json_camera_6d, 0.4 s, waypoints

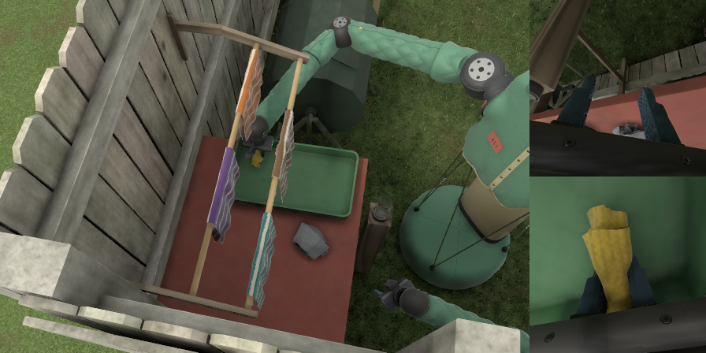R -23 -94 1989, 3 40 92, -98 -17 11, 21. L 417 388 1729, -21 1 98, -82 55 -18, 49. Base. Camera 1820, -8 -41 -91
{"right": {"position": [-0.023, -0.094, 1.989], "rotation": [-0.202, 0.900, -0.387, -0.979, -0.174, 0.108], "gripper": 0.021}, "left": {"position": [0.417, 0.388, 1.729], "rotation": [0.538, 0.836, 0.108, -0.817, 0.549, -0.178], "gripper": 0.049}, "base": [0.000, 0.000, 0.000]}

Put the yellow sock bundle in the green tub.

{"right": {"position": [-0.024, -0.091, 1.988], "rotation": [-0.201, 0.898, -0.391, -0.979, -0.175, 0.104], "gripper": 0.020}, "left": {"position": [0.416, 0.389, 1.729], "rotation": [0.543, 0.833, 0.107, -0.814, 0.554, -0.176], "gripper": 0.050}, "base": [-0.001, 0.000, 0.000]}
